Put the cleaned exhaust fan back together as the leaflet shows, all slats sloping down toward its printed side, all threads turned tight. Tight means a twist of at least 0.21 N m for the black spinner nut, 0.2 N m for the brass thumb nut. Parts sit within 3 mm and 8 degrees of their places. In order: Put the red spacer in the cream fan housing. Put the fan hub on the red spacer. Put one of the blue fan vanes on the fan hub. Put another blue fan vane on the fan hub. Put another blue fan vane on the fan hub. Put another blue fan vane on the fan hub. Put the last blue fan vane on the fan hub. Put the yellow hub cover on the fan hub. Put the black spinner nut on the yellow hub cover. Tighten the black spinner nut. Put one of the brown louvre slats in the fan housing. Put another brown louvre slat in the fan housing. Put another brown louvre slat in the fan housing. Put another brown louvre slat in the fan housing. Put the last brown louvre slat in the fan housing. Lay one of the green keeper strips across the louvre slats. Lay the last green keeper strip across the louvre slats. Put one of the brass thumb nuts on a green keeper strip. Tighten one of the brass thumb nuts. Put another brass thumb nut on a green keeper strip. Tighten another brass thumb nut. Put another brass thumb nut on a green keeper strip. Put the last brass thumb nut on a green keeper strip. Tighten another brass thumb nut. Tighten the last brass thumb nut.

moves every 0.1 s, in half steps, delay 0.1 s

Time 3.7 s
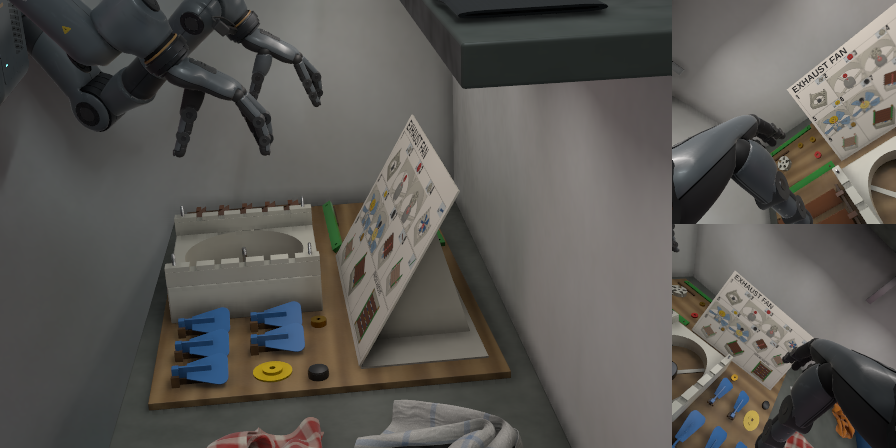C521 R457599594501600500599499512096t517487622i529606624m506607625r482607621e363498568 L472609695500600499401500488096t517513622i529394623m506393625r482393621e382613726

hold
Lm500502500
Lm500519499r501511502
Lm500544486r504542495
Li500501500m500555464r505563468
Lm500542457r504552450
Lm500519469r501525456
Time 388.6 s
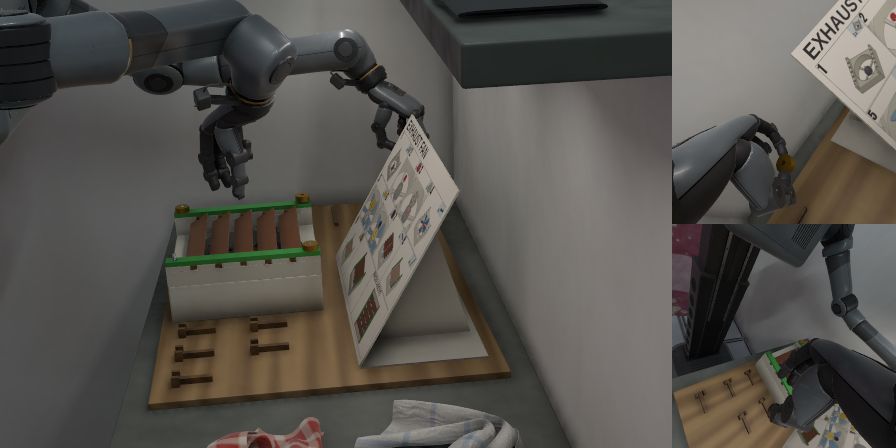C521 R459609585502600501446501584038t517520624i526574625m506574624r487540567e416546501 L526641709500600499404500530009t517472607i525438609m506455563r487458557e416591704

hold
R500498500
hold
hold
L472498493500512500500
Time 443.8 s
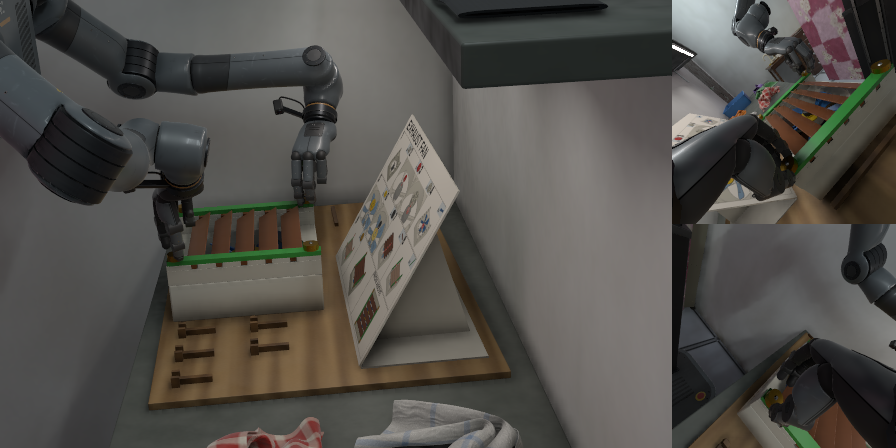C521 R429649627500600506467495594033t516522624i526571625m506571625r487540566e426578519 L480652686497599485517515597012t516467623i525435625m506442623r487459557e402596713

R502504485518500508500m500497499
R501508489513500505500t501505499r500501498
R497510497t501504499i500498500m500498500
R496506501t500496501i500502501m500501501r500500503
Rt500495501m500501501
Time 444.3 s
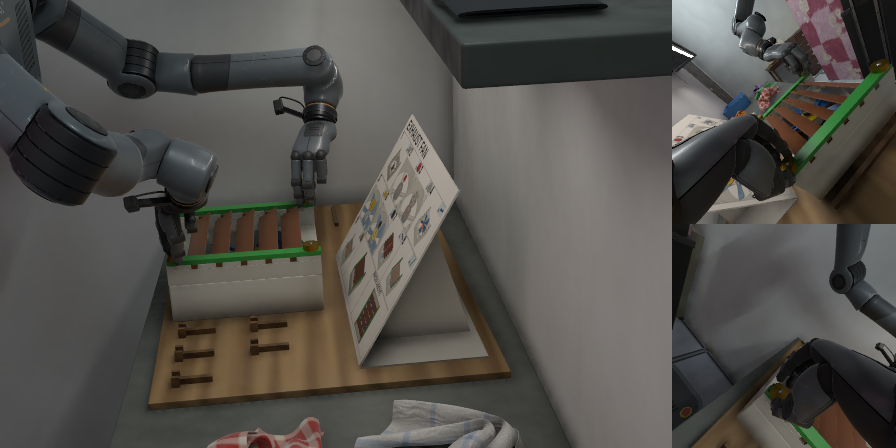C521 R430651625496599517468483593023t517528623i525567624m506568624r487541564e423577514 L480652686498599485518515597012t516467623i525435625m506442623r487458557e402596713

R497502500t500495501
Rt500502500i500497500m500498500
Rt500506500i499494500m500495500
R497498500i499494500
Rt500505500i499494500m500495500
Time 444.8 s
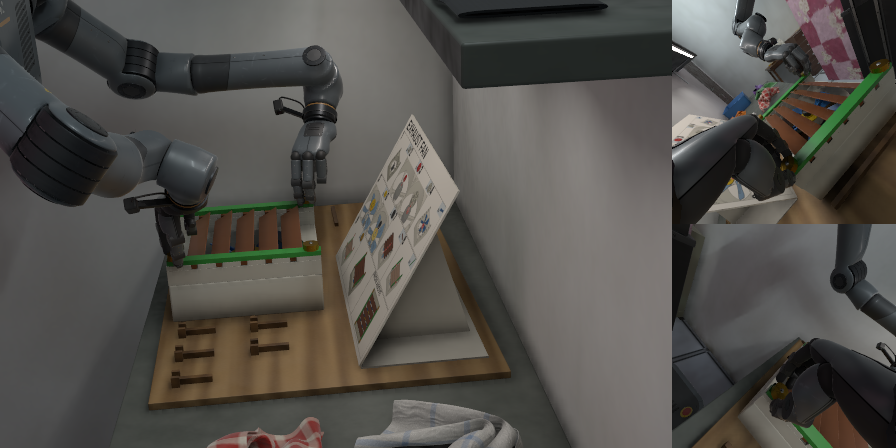C521 R430652625496599516467483593022t517527624i525565625m506566624r487540567e423577514 L480652686498599485518515597012t516467623i525435625m506442623r487458557e402596713

Rt500499500i499493500m500495500
Ri500498499m500495500
Rm500495500
Rt501511498i499493498m500498499r500500499
Rt502525493i499486496m500492496r500500497
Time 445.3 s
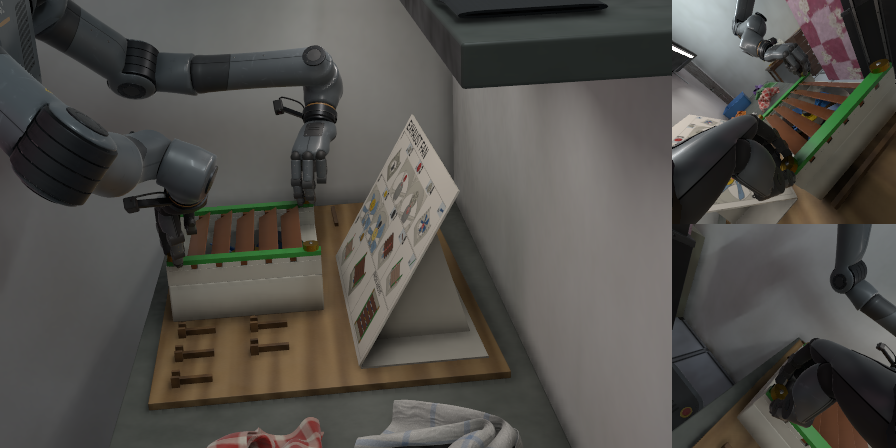C521 R430651625496599517467483593019t516525624i525562625m506560625r487540567e423577514 L480652686498599485518515597012t516467623i525435625m506442623r487458557e402596713

Rt503530490i499483495m500489494
Rr500500497
Ri499482494r500500497
Rt505527490r500500497 Lt505469486i498522492m500512494
Rr500500497
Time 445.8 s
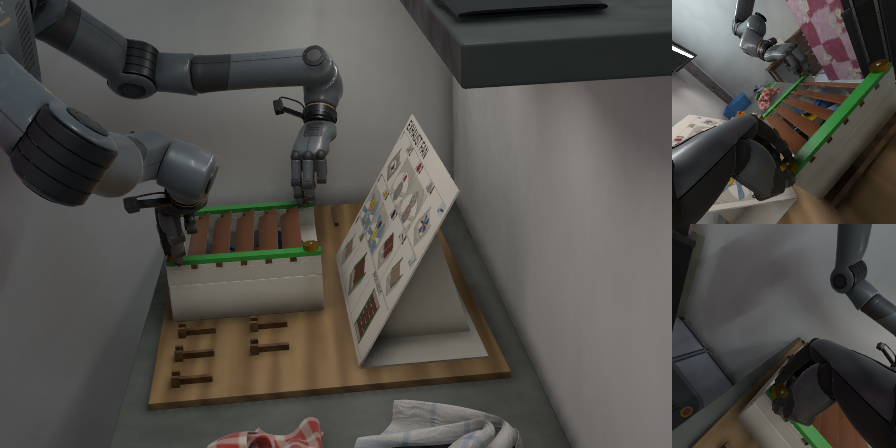C521 R430651625496599516467483593015t515529623i525561626m506560624r487540563e423577514 L480652686498599485518515597012t516467623i525435625m506442623r487458557e402596713

hold
Rt506527490r500500497
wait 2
Rm500489494r500501498
Rt507530488i498480492m500487493
R494498500t507533486i498478491m500485493r500501499
Rt508536484i498477490m500484492r500502499
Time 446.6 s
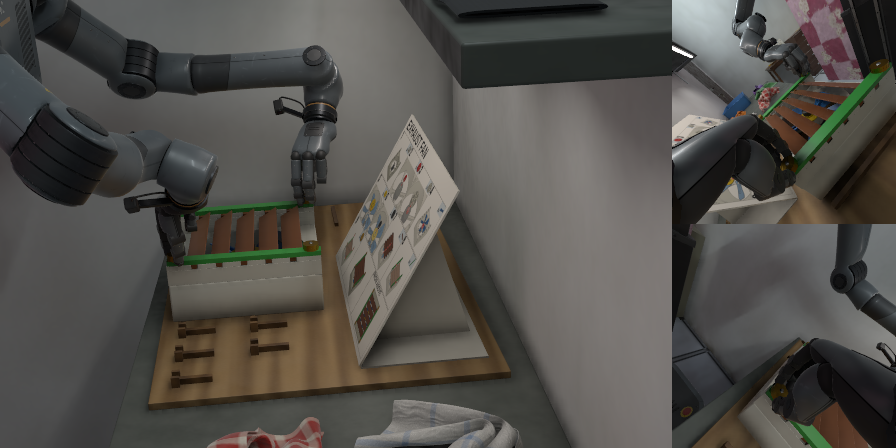C521 R430651625496599516467483593014t515529623i525561626m506560624r487541557e423577514 L480652686498599485518515597012t516467623i525435625m506442624r487458557e402596713

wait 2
Lt503483494i499512496m500506497
L493500498t500501500i500501500m500501500
L493498498i500499500m500499500
L493496498501498501500t500501500i500498500m500498500
R494498500 L493492501500490500500t500501500i500498500m500498500
Rt509537483 L496488501500478500500i500497500m500498500
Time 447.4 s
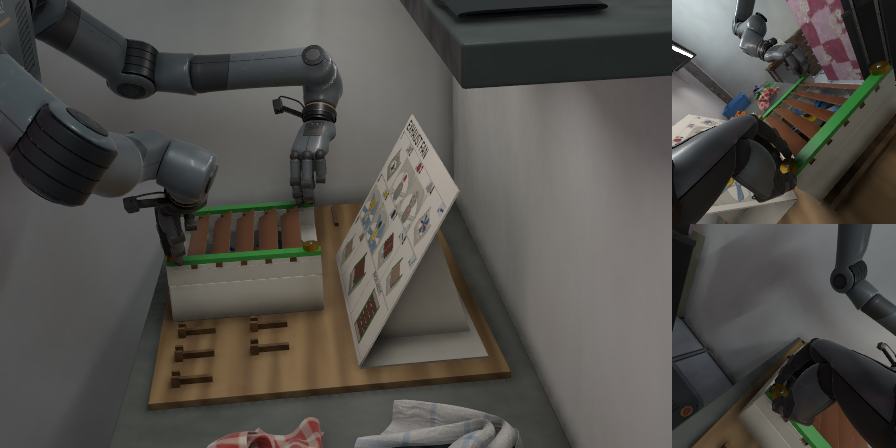C521 R430651625496599516467483593014t515530623i525561625m506560624r486543556e423577514 L480651685497599485517515597018t516471623i525433625m506439624r487458557e402596714

L496490501500460500500t501506500i501494500m500491500r500501504
L496494501500446500500t501504500i500499500m500493500r500501505
L494500500499444499500t500504500r500502506
L497502500499450499500t500501500r500501505
L499504499500470500500r500501504
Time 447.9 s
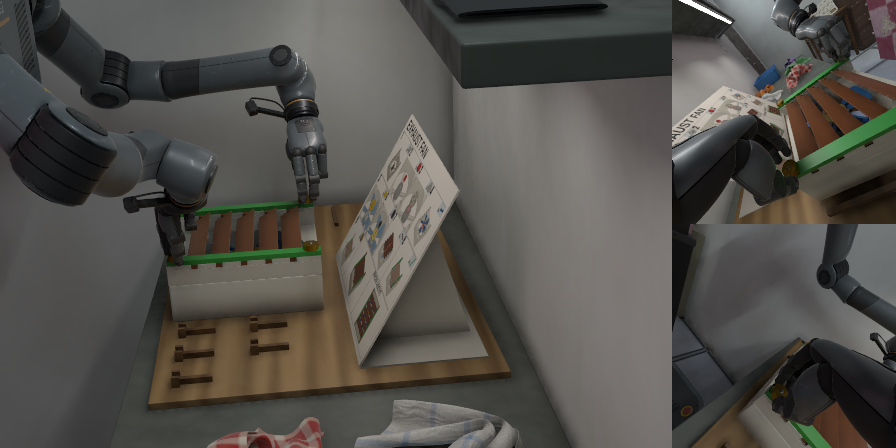C521 R430651625496599516467484593014t515530623i525561625m506560624r486543556e423577514 L479650686503599485475516596028t517475623i526430625m506431624r487460562e388601717

L499506499r500500503
L499506499
R494498500500504500500 L499504501t500498500i500504499m500502500r500500501
R494498500500514500500t510537483i498477490 L497502500t500496500i499506499m500504500r500500501
R494500500500526500500 Lt500496500m500504500
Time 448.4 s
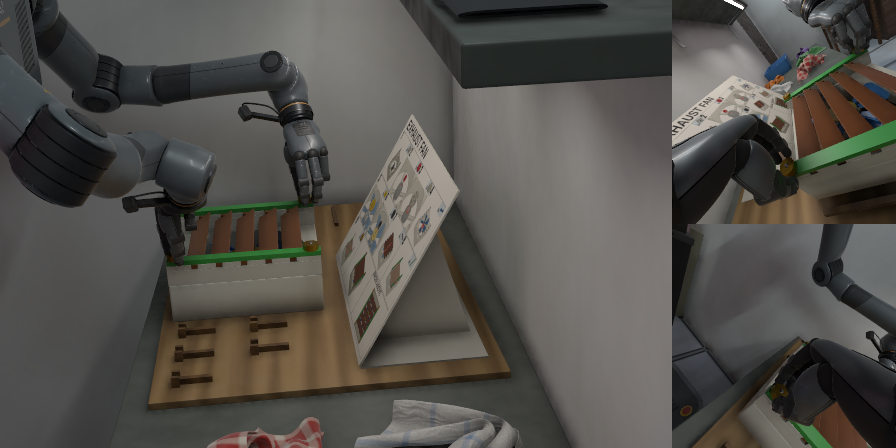C521 R430651625497599516469484594014t515530623i525561625m506560624r486543556e423577514 L480652686504599485467515593026t517475623i525433625m506432624r487460566e384602717

R494500500500530500500 Lt500496500i500499500m500505500
R494500500501532501500 Lt500499500m500505500
R494500500501532501500 Lt500502500
R494500500500534500500 Lt500502500m500505500
R494500500500534500500 Lt500494499i500503500m500502499
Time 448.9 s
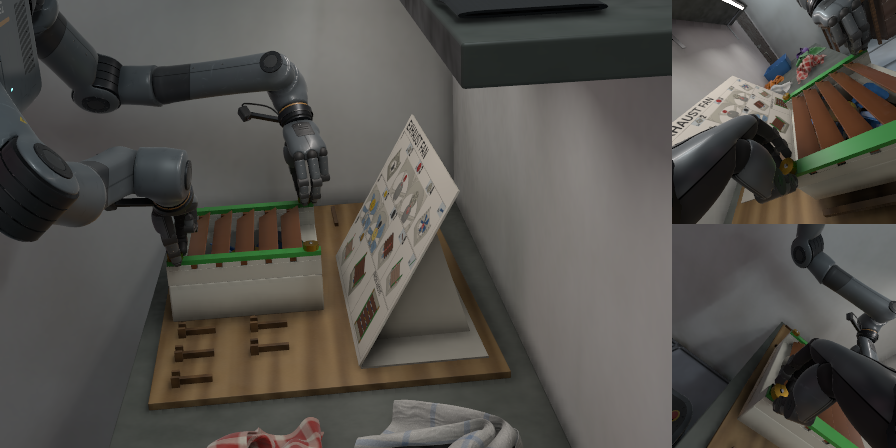C521 R430652625501599516496484599014t513530623i525561625m506560624r486543556e412585510 L479652685504599485467515593021t517473623i525433624m506438625r487460567e384602717

R496500501501530499500t513537483 Lt501483496i499507498m500506497r500500497
R496500501501520499500 Lt502482495i499508498m500507496
Li499507498m500509496r500500497
L500498500t502481494i499508498m500512495r500500497
R496500501501502501500 Lt503478492i499510497m500513494r500500497
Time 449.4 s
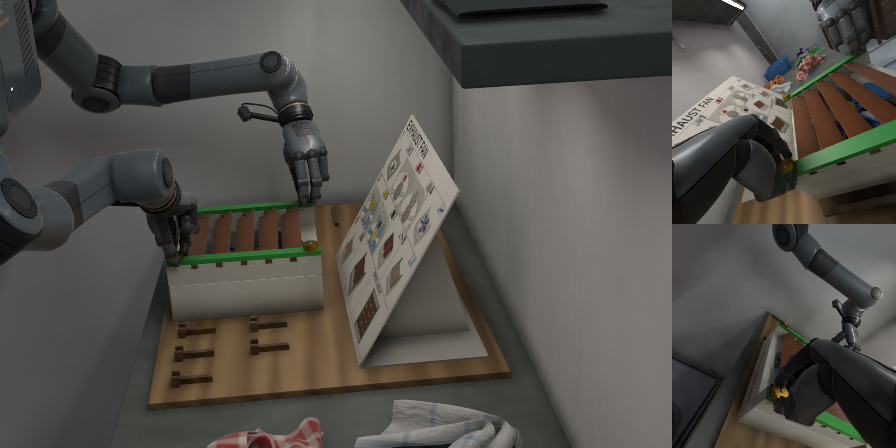C521 R430652625505599516513484598013t513530623i525561625m506559624r486543556e401593509 L479652685505599485467515593017t517470623i525436624m506438625r487460564e384602717

Rt515537483 Lt503476491i499511497m500514493r500500497
Lt503472489i499512496m500516492r500500497
Lt504469487i499514495m500518491
Rt508520494i499488496m500493497 Lt504466485i499516494m500519490r500499497
R496498501t498500500i500499500m500499500
R496496501t498500500i500501500m500501500
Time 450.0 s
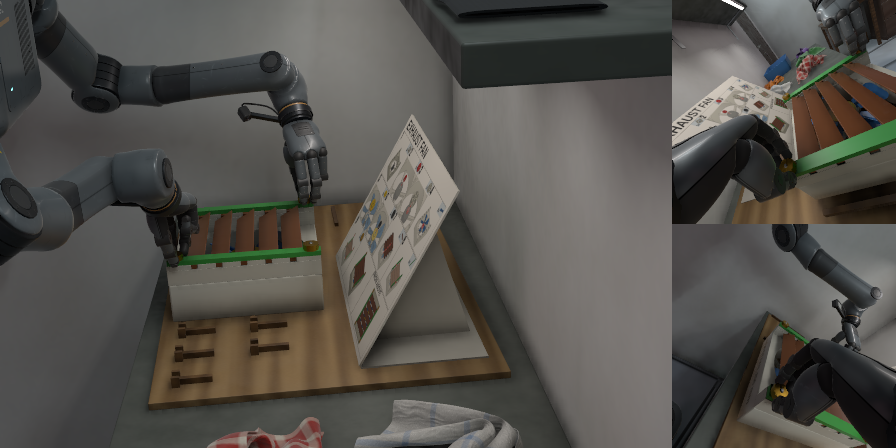C521 R430652625505599516513484598014t515529624i525561625m506559624r486543556e401593509 L479652685505599485467515593016t517469623i525436624m506438625r487460559e384602717

R496494501t499499500i500502500m500501500 Lr500499499
R496492501501496501500t501499499m500502499
R497490500500486500500t501499499i500502499m500502499
R497492500500472500500t502495499i501508499m500508499r500498504 Lt504473489i499512496m500517491r500499499
R500496500500458500500t503495500m500508500r500497506 Lt503477492i499510497m500515493
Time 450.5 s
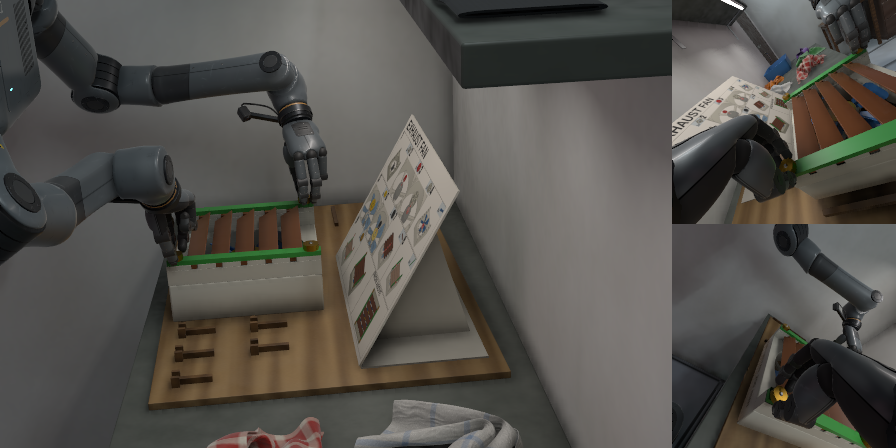C521 R429650625504599516508484598021t513525623i525564625m506562624r486543556e404591509 L479652686505599485467515593015t516469623i525436624m506438625r487458557e384602717

R504498499499450501500t503498501i500504500m500505501r500497507
R504500499499450501500t502502501r500499506
R501502499501464501500t501503500r500500504
R499506499501482501500 Lt504473490i499512496m500516492
R499508499r500500502 Lt504470487i499514495m500518490
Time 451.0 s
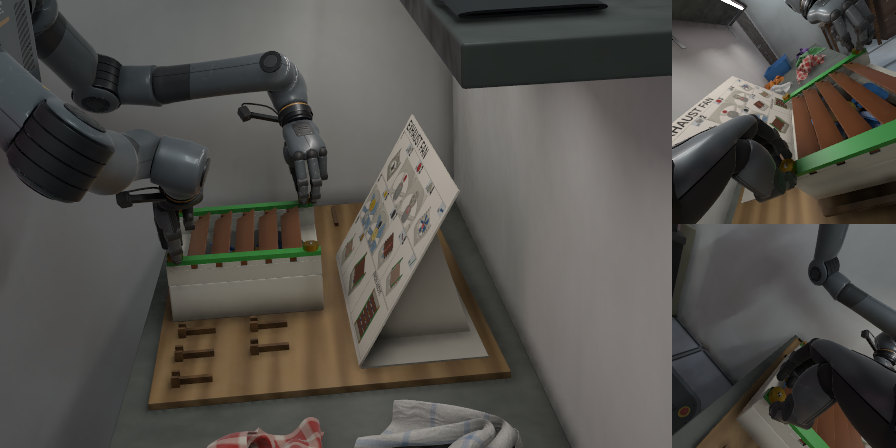C521 R429650625497599516470484594029t516523624i526570625m506569625r487540565e423575514 L479652686505599485467516593016t517470623i525436624m506438625r486457556e384602717

Rr500500501 Lt505467485i499516494m500520489
Rt500504500i499494500m500495500 L500498500500506500500
R500500500 L500498500500520500500
Rt500504500i499494500m500495500 L500498500500530500500t504467485
Rt500499500i499494500m500494500 L501498499500532500500t502474490i499512496m500517492
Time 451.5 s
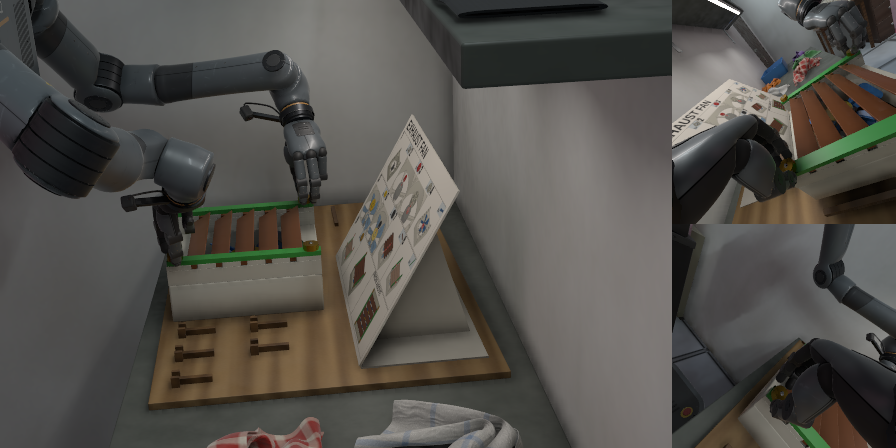C521 R429651625496599516468483593023t516526624i525565625m506566625r487540567e424575514 L479652686504599485474516595015t518469623i525436624m506438625r486457556e386602717

Ri499494500m500495500 L501498499500534500500t500478492i499511497m500514493
Ri500499500m500494500 L499498499500534500500t500474490i499513496m500515492
Rt501509498i500496498m500497498 L499498499501534501500t500470488i499515495m500515492
Rt503524493i499490496m500492495r500500498 L497500497501534501500t502468486i499518494m500516491
Rt504535486i499483493m500487492r500500497 L496498498500526500500i499518493
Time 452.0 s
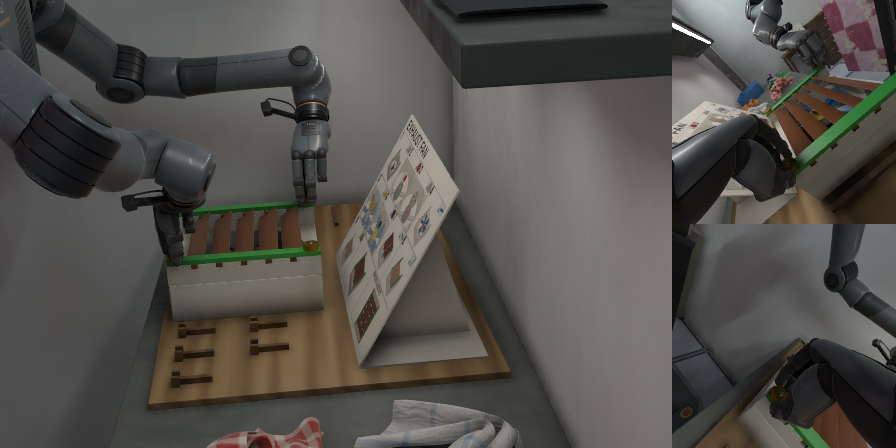C521 R429651625496599516468483593018t516526623i525561625m506560625r487540567e424575514 L480652686499599484505516599013t516467622i525435624m506441624r486457556e398597715

Rt505536485i498481492m500484492 L493498498500512500500
Ri498480492r500500497
Rm500484492r500500497 Lt505469486i498520493m500503499
hold
R499500501500508500500r500500497 Lt502484495i499510497m500501500
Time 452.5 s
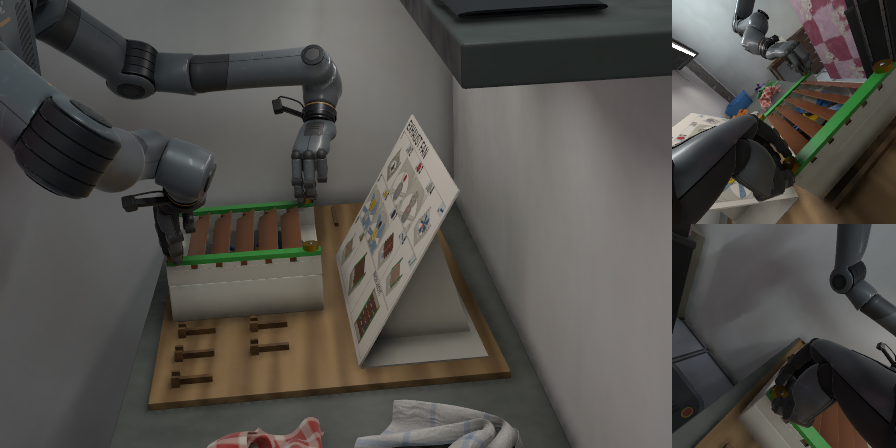C521 R429651625496599516468483593014t516529623i525560625m506560624r487540562e424575514 L481652686498599485516515598008t516467622i525435625m506449620r486457556e402596714

R499502501500520500500 Lt500501500i500501500m500500499
R497502500499530499500 Lt500501500i500499500m500499500
R497504500499532499500r500501498 Lt500501500i500499500m500498500
R499504499500532500500 Lt500501499i500498499m500497500
R500504500501532499500 Lt500501500i500497500m500496501
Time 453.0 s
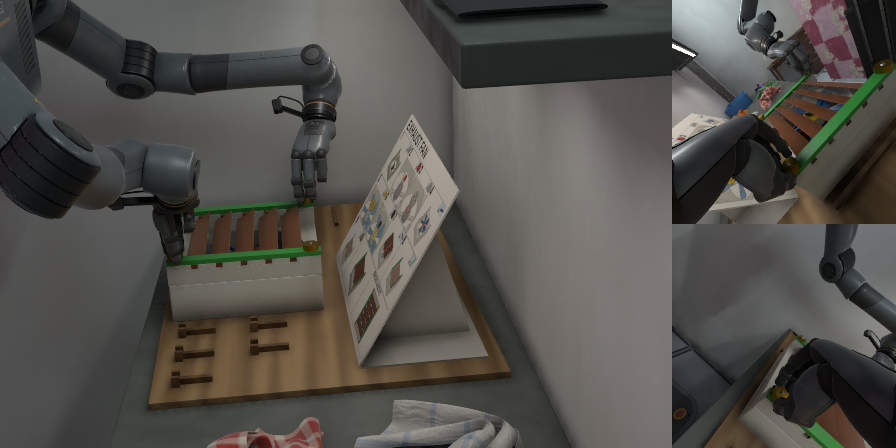C521 R429651625499599516485484598014t513529623i525560624m506560624r487540559e417580511 L481651686498599485516515598012t516470623i525433625m506449620r486457556e402596714

R499504499500532500500t510535484r500501499 Lt500506500i501494500m500484503r500501504
R499506499500534500500 Lt501506501i500496500m500479505r500503506
R499506499499528499500t512535484r500501499 Li500499500m500476506r500502508
Li500502500m500487503
Rt515535485r500501499 Lm500499501r500500504
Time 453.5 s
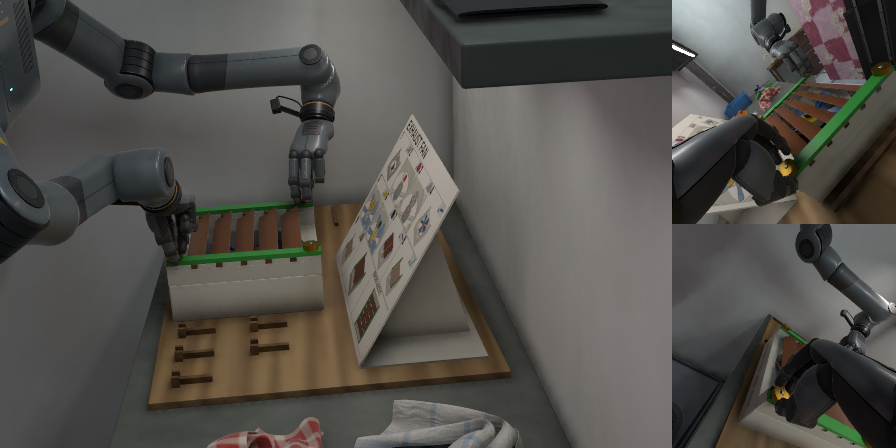C521 R429651625504599517511483598013t510529622i525559624m506560624r487542557e403591509 L479651685498599485516515597030t516476623i526428625m506429624r487460562e401596714

Lm500504500r500500503
hold
R497506500t506520494i499491497m500493497 Lm500502500
R497504500499502501500t498500500i500499500m500501501 L499496501m500501500
R499500499t498499500i500501500m500502501 L499494501500496500500
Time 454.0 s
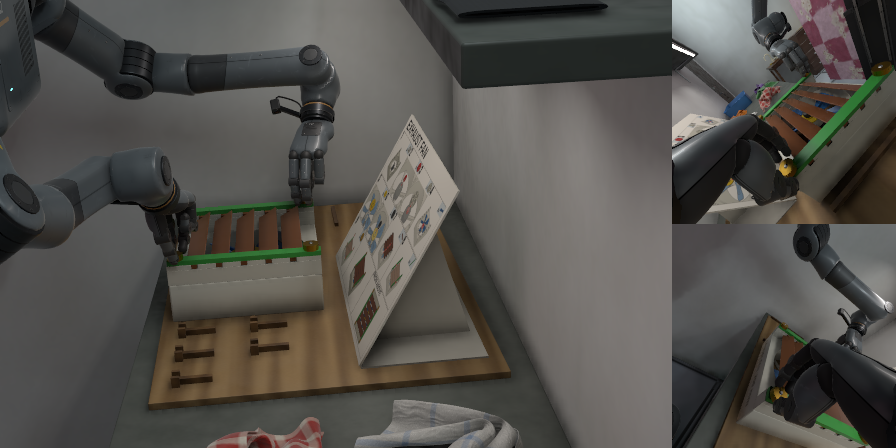C521 R429651625505598517513483598014t513528623i525559624m506559623r486543556e402592509 L479652686498599485516515598031t517477624i526430625m506429625r487460567e401596714

R499498499i500502500m500503501 L500492500500490500500
R499488501t500499499i500502500m500503500 L500492500500474500500
R498476507t500498500i500502500m500504500 L499494499500452500500
R496468522500494500500t502494500i501509500m500509500r500498504 L497498500500442500500t500498500i500501500m500501500
R495470545500488500500t504496500r500499505 L497502500499446499500t501494499i500503499m500503499r500500498
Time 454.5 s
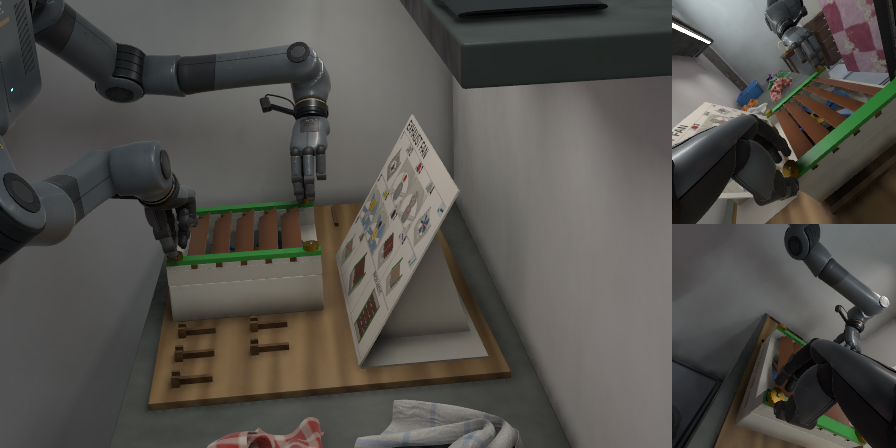C521 R429648625504599516513483598019t511526623i525562625m506563624r486543556e403591508 L480650685500599485495515599030t517477624i526430625m506430625r487460567e394599717

R495476569500484500500t504498500r500499505 L499506501499460499500t500498500i500501500m500501500r500500499
R496484593500478500500t503500500i500503500r500499506 L501510501t500501500r500500501
R495492607500474500500t502500501r500499505 L503510500500496500500r500500501
R493498612500474500500r500499504
R491500609500476500500 L499502501t500496500i500505500m500505500
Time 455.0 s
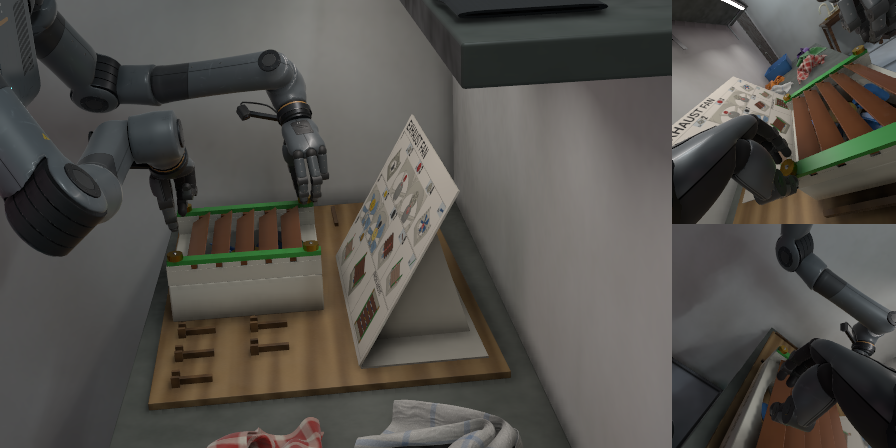C521 R427642646502599517496484599032t516522623i526570625m506571624r487540564e418595526 L479651685505599485467516593027t517475623i526431625m506431625r487460567e384602718

R491500609500474500500t501501500r500500501 L497500500
R491504603500476500500 Lt500495500i500505500m500505500
R493508593503478500500 Lt500496500i500505500m500505500
R495516572503482500500 Lt500501500i500501500m500505500
R498522551500488500500 Lt500499500i500502500m500501500
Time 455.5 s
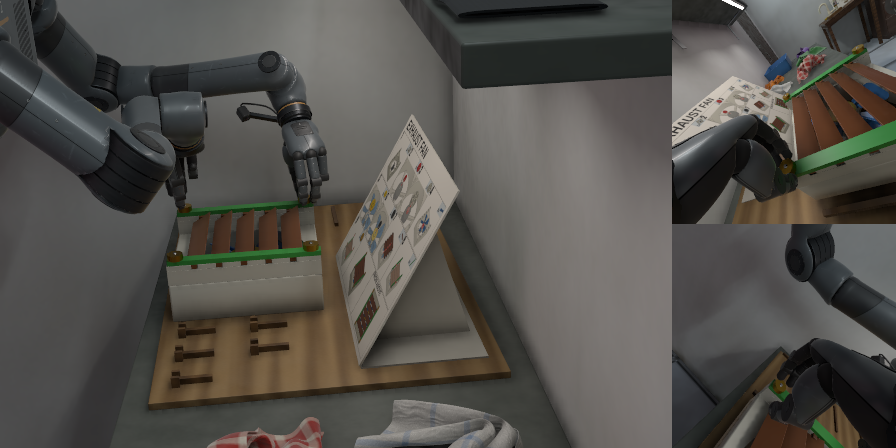C521 R425643675497599516474484595031t517523624i526571625m506571624r487540566e432594555 L479652685505599485467516593019t517471624i525435625m506436625r487460567e384602718

R500522530500494500500 Lt501486496i499508497m500505497r500500499
R501518513 Lt503472490i499514495m500511494r500500497
R500514503 L500500500500508500500t503474490
L500500500500520500500i499514496m500512495r500500497
L500500500500530500500t503475490i499514495r500500497
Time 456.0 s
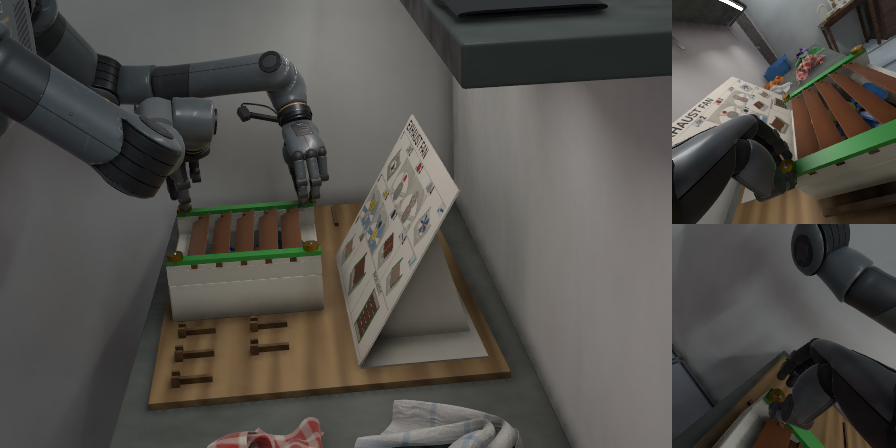C521 R424649683496599516468484593031t517523624i526571625m506571624r487540566e432593565 L479652685505599485469516594015t517469623i525437625m506438624r487460564e384602717

L499500499500534500500t502472489i499517494m500513494r500500497
L496500498500534500500t501469487i498519493m500514493r500500497
L496500498500534500500t501467485i498521492m500515493r500500497
L494500497501536501500t500467485
L493500498501536501500r500499498
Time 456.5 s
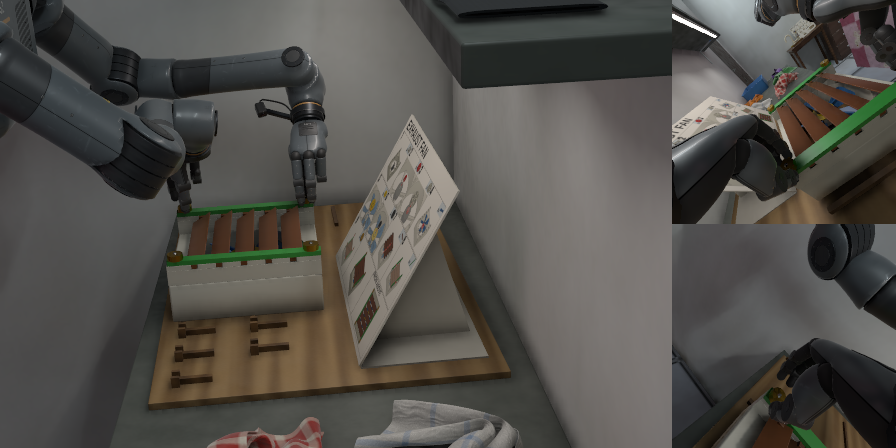C521 R424649682496599516468484593031t517523624i526571625m506571624r487540566e432594564 L479652686500599485501515599014t521468623i525436625m506439624r487460559e397598716

L493500498500528500500t498467485i498520492r500499498
hold
hold
Lt498467485i499516494m500517491r500499499
hold
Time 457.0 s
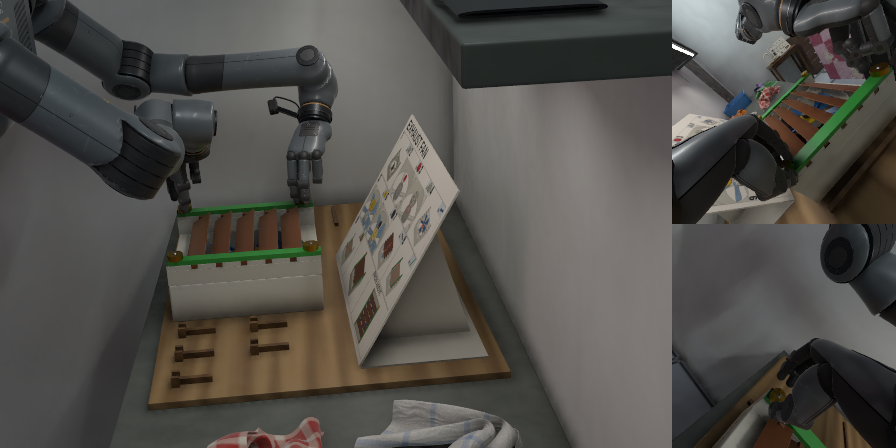C521 R424649682496599516468484593031t517523624i526571625m506571624r487540566e432594565 L478652686498599485516515598013t520468623i525440624m506438625r487459557e400596715

L501500499
R501500499
R504500499
hold
hold
hold
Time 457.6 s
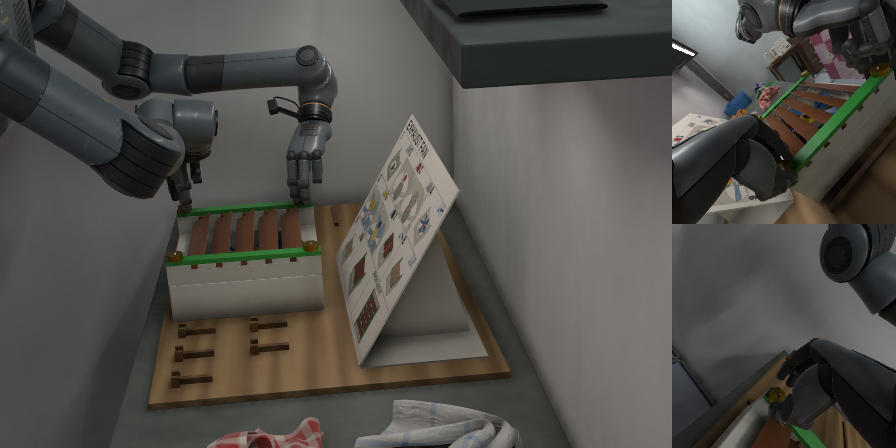C521 R425649682496599516468484593031t517523624i526571625m506571624r487540566e432593565 L478652686498599485515515598014t519469623i525439624m506437625r486458556e400596715

L501498499t498483494i499508497m500510496
Lt501500500i500501500m500501500
L501496499t500501500i500499500m500499500
L501492499t500501500i500499500m500498500
R503504500t500505500i500498500m500498500 L503490500500490500500t499501500i500498500m500498500
R506506500501500501500t500502500 L507490502500476500500t499501500i500498500m500498500
R503508500t500504499i500498500 L503496500500458500500t498505500i501493500m500494500r500501504
R500508500t500499500 L500498500500444500500t498503500i500496500m500498500r500501505
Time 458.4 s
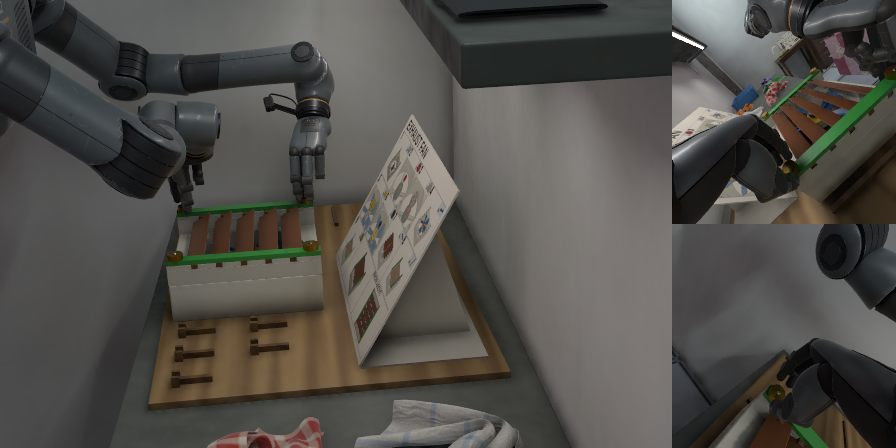C521 R426650682496599516468483593027t517526624i526569625m506569624r487540566e432594565 L480650686499599485503515599021t519472624i525436625m506434625r486458556e398597716

R497508500 L497502500499440499500t498503500i500496500m500498499r500501505
R497506500i500501500 L497504500499446499500r500501505
R500504500 L497506500500468500500t499500500r500501505
L500508500500490500500
L503508500
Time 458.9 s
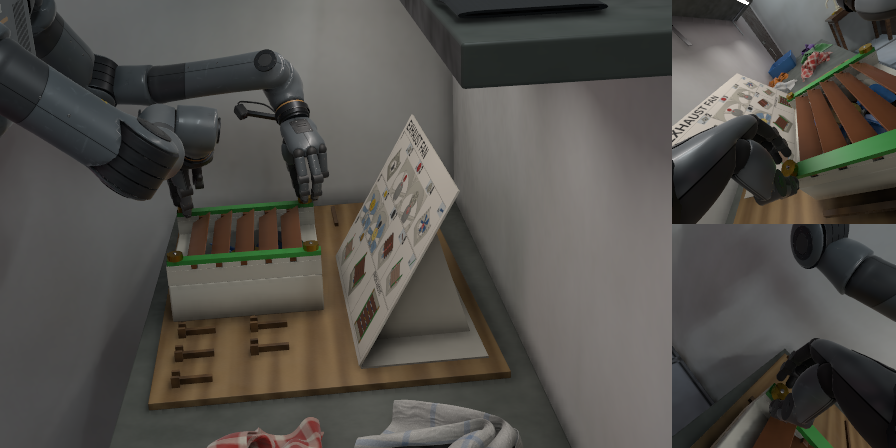C521 R425651683496599516468483593027t517525624i526569625m506569624r487540566e431594565 L479651686506599486462515591028t517476624i526431625m506431624r487460565e383603718

Rt500503500i500497500m500498500 L501506499t500497500i500503500m500502500r500500501
Rt500505500i500495500m500496500 Lt500495500i500505500m500505500r500500501
Rt500505500m500496500 Lt500495500
Rt500504500i500495500m500496500 Lt500496500i500505500m500505500
Rt500499500i500495500m500496500 Lt500501500i500501500m500505500
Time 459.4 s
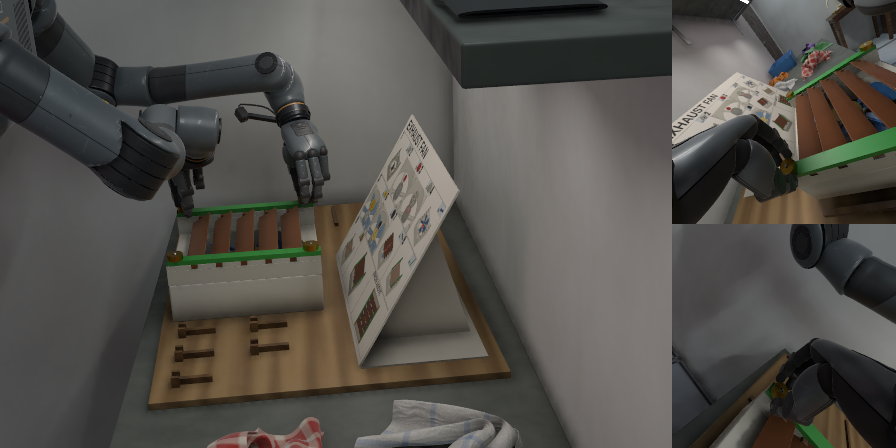C521 R425652682496599516468483593020t517528624i525565625m506565624r487540566e431594565 L479652685506599486462515591021t517472624i525434625m506436624r487460567e382603718

Ri500499500m500496500 Lm500505500
Rm500496500 Lm500505500
Ri500501499m500495500 Lm500505500
Rt501508498i500495499m500498499 Lt501491498i500505498m500503498
Rt502519494i499489497m500493496r500500497 Lt502477493i499512496m500509495r500500497
Rt503524492i499487496m500490494 Lt504466486i499518494m500514492
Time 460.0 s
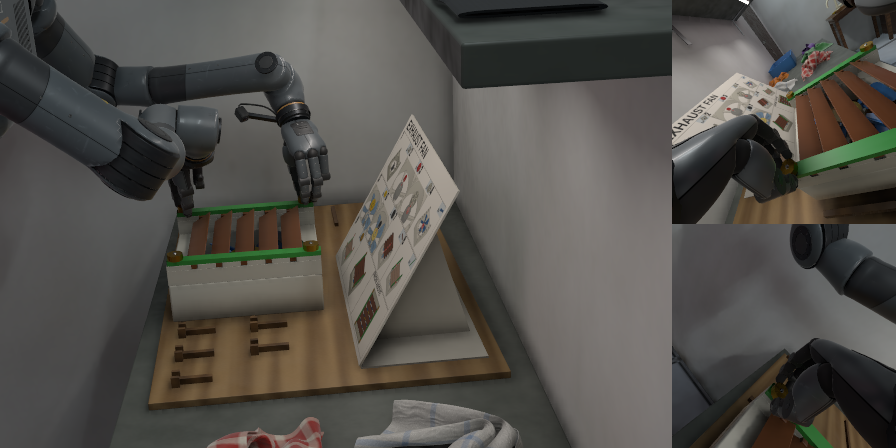C521 R425651683496599516468483593017t517528623i525564625m506561625r487540566e431594565 L480652685506599486462516591017t517472623i525436624m506441624r487460567e383603718

Rt503526491i499486495m500489494r500500497 Lt504465484i498519493m500516491r500500497
Ri499486495m500489495r500500497 Lt504466485m500516492r500500497
Rr500500497 Li498520493r500500497
Rr500500497 Lr500500497
Rt504524491r500500497 Lr500500497
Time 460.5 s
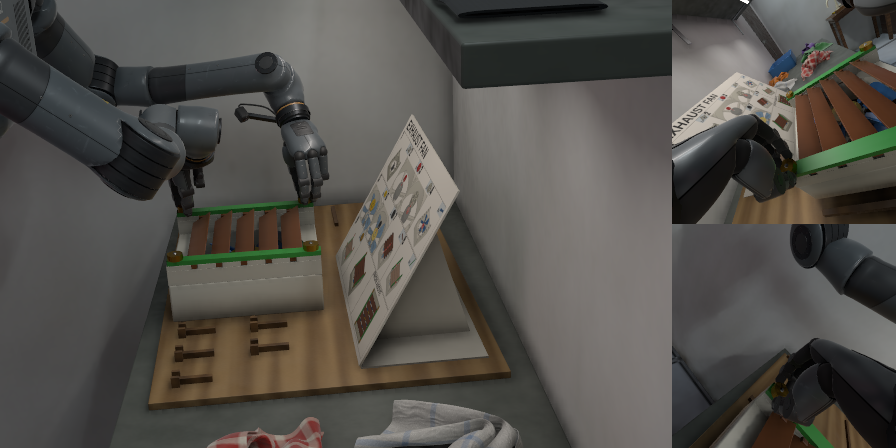C521 R426652682496599516468483593014t516530623i525563624m506560624r487540561e431594565 L479652686506599486462515591014t516469623i525436625m506442624r487460561e382603718

hold
Ri499486495r500501498 Lr500499497
L500500500500502500500
R499500499501512499500 L500500500500514500500
R499500499501526499500r500501498 L500500500500530500500r500499499
R499500499500530500500t504526491i499485495 L499500499500536500500
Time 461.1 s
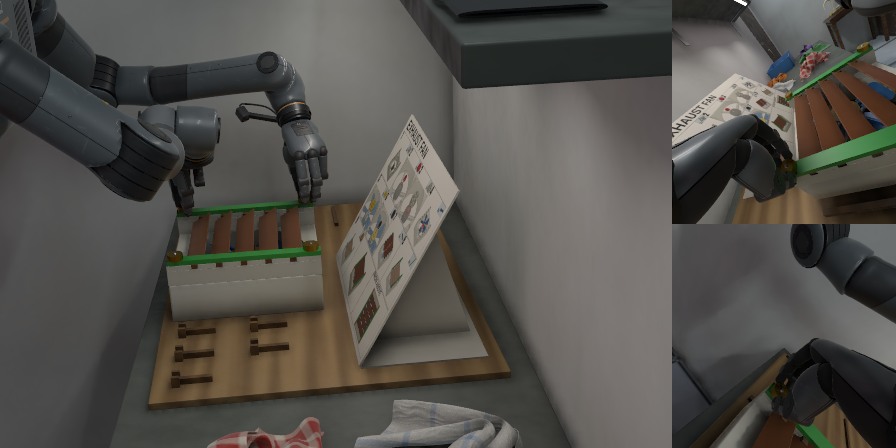C521 R426652682497599516471483594014t516530623i525563624m506560624r487541558e431595564 L479652686505599485466515593014t517469623i525436625m506442624r487459557e384602718

R500502500500532500500t506529488i499483494m500486493r500501499 L499500499500538500500
R500502500500532500500t508532486i498482493m500484492 L496500498500538500500
R500500500500532500500t509534485i498481493 L494500497500538500500
R499500499501532499500 L493500498499538501500i498521492m500513493r500499500
R499500499501530499500 L490500498500536503500
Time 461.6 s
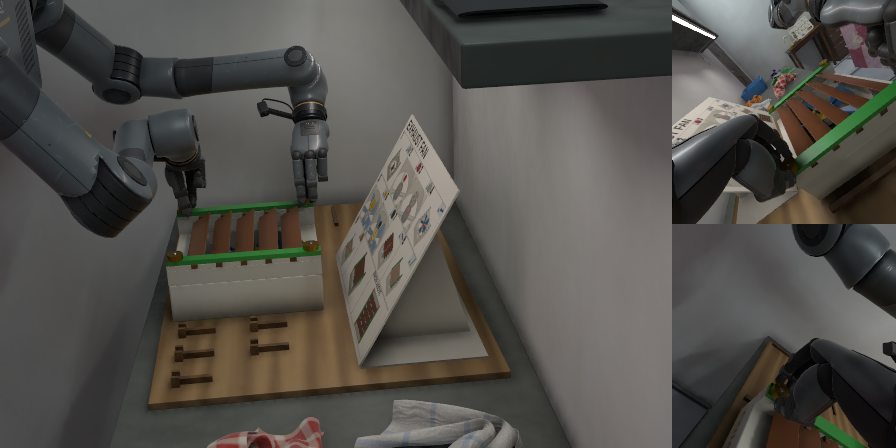C521 R426652682501599517502483599013t512531623i525562624m506560624r486543557e417608561 L480652686500599485503515599010t515467622i525436625m506446623r487458557e398597715

R501500499499520499500 L490500498501522501500i498522491m500509495
Rt514534485m500483491
hold
Lm500505497
Rt512526490i499486495m500486493 Lt504476491i499517494m500503499
